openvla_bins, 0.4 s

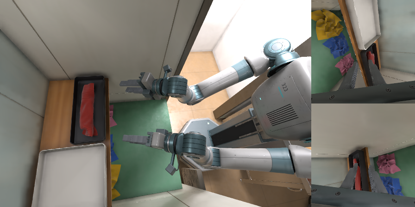R -138 -77 703, -84 -6 54, 43 53 73, 36. L -104 143 609, -87 4 49, -47 -36 -81, 36. Base. Camera 1850, 12 -40 -91

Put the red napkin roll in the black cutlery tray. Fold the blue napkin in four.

129 129 129 128 128 128 71 129 129 129 129 128 127 72 128 128 128
